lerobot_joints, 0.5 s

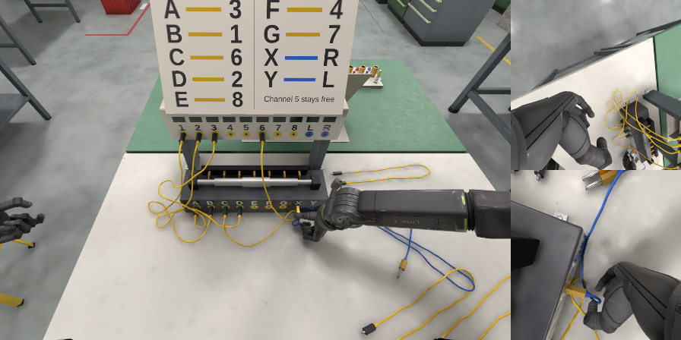R joints 65 49 -110 107 -122 38 3, 429 -120 34, 33 78 -53, -22 -48 -85, 10, tips 14 24 90, 14 55 91, 6 37 58, -8 34 52, -18 33 47. L joints 104 107 -119 97 -50 68 -95, 359 442 238, 36 -92 -16, 0 -18 98, 23, tips 14 -15 91, 14 -64 92, 6 -37 62, -8 -34 55, -18 -33 50. Torso joints 865. Base. Head 0 53. Camera 129 1 677, 60 0 -80, 0 -100 0
{"right_j1.pos": 64.8, "right_j2.pos": 49.2, "right_j3.pos": -110.0, "right_j4.pos": 106.5, "right_j5.pos": -121.8, "right_j6.pos": 38.2, "right_j7.pos": 3.3, "right_grip.pos": 12, "right_thumb_x.pos": 13.5, "right_thumb_y.pos": 24.0, "right_thumb_z.pos": 90.2, "right_index_x.pos": 14.5, "right_index_y.pos": 55.2, "right_index_z.pos": 91.2, "right_middle_x.pos": 5.7, "right_middle_y.pos": 37.2, "right_middle_z.pos": 57.7, "right_ring_x.pos": -8.3, "right_ring_y.pos": 34.1, "right_ring_z.pos": 52.3, "right_little_x.pos": -17.8, "right_little_y.pos": 33.3, "right_little_z.pos": 46.9, "left_j1.pos": 103.8, "left_j2.pos": 107.2, "left_j3.pos": -119.4, "left_j4.pos": 96.8, "left_j5.pos": -50.4, "left_j6.pos": 67.8, "left_j7.pos": -95.1, "left_grip.pos": 29, "left_thumb_x.pos": 13.6, "left_thumb_y.pos": -14.5, "left_thumb_z.pos": 90.7, "left_index_x.pos": 13.5, "left_index_y.pos": -63.9, "left_index_z.pos": 91.5, "left_middle_x.pos": 5.5, "left_middle_y.pos": -36.7, "left_middle_z.pos": 62.2, "left_ring_x.pos": -8.4, "left_ring_y.pos": -34.1, "left_ring_z.pos": 55.1, "left_little_x.pos": -18.0, "left_little_y.pos": -33.0, "left_little_z.pos": 50.1, "t1.pos": 864.7, "forward.pos": 0.0, "left.pos": 0.0, "turn_left.pos": 0.0, "pan.pos": -0.1, "tilt.pos": 52.6}

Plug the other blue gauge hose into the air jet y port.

{"right_j1.pos": 74.4, "right_j2.pos": 64.4, "right_j3.pos": -110.5, "right_j4.pos": 126.8, "right_j5.pos": -118.7, "right_j6.pos": 50.4, "right_j7.pos": -3.5, "right_grip.pos": 29, "right_thumb_x.pos": 13.5, "right_thumb_y.pos": 14.0, "right_thumb_z.pos": 91.2, "right_index_x.pos": 13.5, "right_index_y.pos": 64.2, "right_index_z.pos": 91.2, "right_middle_x.pos": 4.7, "right_middle_y.pos": 36.3, "right_middle_z.pos": 61.9, "right_ring_x.pos": -8.4, "right_ring_y.pos": 33.5, "right_ring_z.pos": 54.9, "right_little_x.pos": -18.3, "right_little_y.pos": 33.1, "right_little_z.pos": 48.2, "left_j1.pos": 103.8, "left_j2.pos": 107.3, "left_j3.pos": -119.4, "left_j4.pos": 96.9, "left_j5.pos": -50.4, "left_j6.pos": 67.9, "left_j7.pos": -95.1, "left_grip.pos": 29, "left_thumb_x.pos": 13.2, "left_thumb_y.pos": -13.7, "left_thumb_z.pos": 91.4, "left_index_x.pos": 13.5, "left_index_y.pos": -64.3, "left_index_z.pos": 91.5, "left_middle_x.pos": 5.5, "left_middle_y.pos": -36.7, "left_middle_z.pos": 62.3, "left_ring_x.pos": -8.6, "left_ring_y.pos": -34.2, "left_ring_z.pos": 54.3, "left_little_x.pos": -17.8, "left_little_y.pos": -33.1, "left_little_z.pos": 49.6, "t1.pos": 864.8, "forward.pos": -0.3, "left.pos": 0.0, "turn_left.pos": 0.0, "pan.pos": -0.1, "tilt.pos": 52.6}
